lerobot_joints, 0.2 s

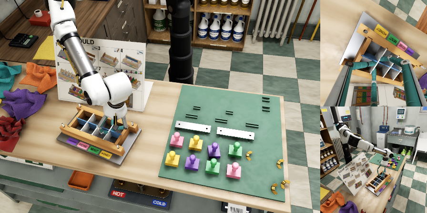R joints 28 91 -58 81 -94 74 -32, 277 -656 53, -26 -11 -96, -88 -39 28, 23, tips 0 3 195, 21 14 199, -21 14 200. Torso joints 497. Base. Camera 899 -878 914, -51 39 -76, 66 75 -6
{"j1.pos": 27.6, "j2.pos": 91.1, "j3.pos": -57.5, "j4.pos": 80.8, "j5.pos": -93.7, "j6.pos": 74.3, "j7.pos": -31.7, "grip.pos": 13, "thumb_x.pos": 0.0, "thumb_y.pos": 3.1, "thumb_z.pos": 195.3, "index_x.pos": 21.1, "index_y.pos": 14.2, "index_z.pos": 199.1, "middle_x.pos": -21.5, "middle_y.pos": 13.9, "middle_z.pos": 199.7, "t1.pos": 497.3, "forward.pos": 0.0, "left.pos": 0.0, "turn_left.pos": 0.0}

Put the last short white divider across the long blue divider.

{"j1.pos": 27.6, "j2.pos": 91.1, "j3.pos": -57.5, "j4.pos": 80.9, "j5.pos": -93.7, "j6.pos": 74.2, "j7.pos": -31.6, "grip.pos": 22, "thumb_x.pos": 0.0, "thumb_y.pos": -6.7, "thumb_z.pos": 197.2, "index_x.pos": 30.0, "index_y.pos": 19.0, "index_z.pos": 199.1, "middle_x.pos": -30.2, "middle_y.pos": 19.1, "middle_z.pos": 199.7, "t1.pos": 497.3, "forward.pos": 0.2, "left.pos": -0.1, "turn_left.pos": 0.0}
